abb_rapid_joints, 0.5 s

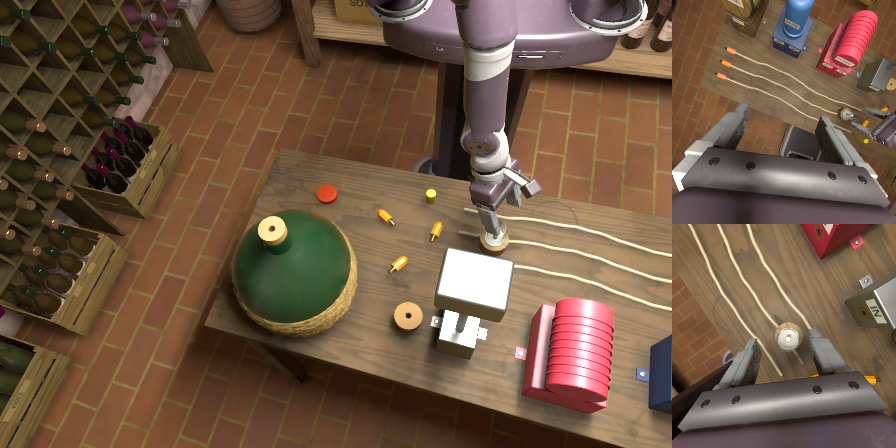R joints -34 41 33 97 128 13 23, 379 73 135, 14 31 -94, 90 -44 0, 68. L joints 49 -4 11 129 28 30 118, 307 395 407, 36 6 -93, 17 -99 0, 94. Torso joints 813. Base. Camera 896 -21 1037, -43 -23 -88, -24 96 -13
T_ROB_R: MoveAbsJ [-34.0,41.0,32.7,96.9,127.9,12.8,22.8], vmax, fine, tool0;
T_ROB_R: g_MoveTo 68.3;
T_ROB_L: MoveAbsJ [49.2,-4.4,11.3,129.4,28.3,29.8,117.6], vmax, fine, tool0;
T_ROB_L: g_MoveTo 94.0;
Set_torso [812.9];
Set_base [0.0,0.0,0.0];

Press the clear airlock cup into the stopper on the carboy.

T_ROB_R: MoveAbsJ [-33.7,42.8,33.3,94.9,128.2,12.9,22.3], vmax, fine, tool0;
T_ROB_R: g_MoveTo 65.3;
Set_base [0.1,0.0,0.0];
